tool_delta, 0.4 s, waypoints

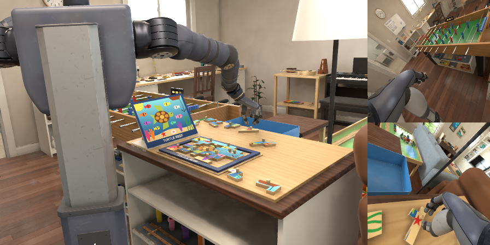R 305 410 1497, 0 100 -1, 100 0 0, 19, tips 15 30 125, 24 63 126, 6 64 125, -9 41 66, -21 39 59. L -582 86 1373, 0 100 0, 16 0 -99, 96, tips 15 12 123, 21 -106 124, 4 -106 125, -13 -107 122, -28 -104 102. Base. Camera 473, -1 25 97, 100 5 0

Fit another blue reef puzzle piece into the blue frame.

R503502505499501499499t500501500i500500500m500501500r500500500l499500499 L500500500 B500500500
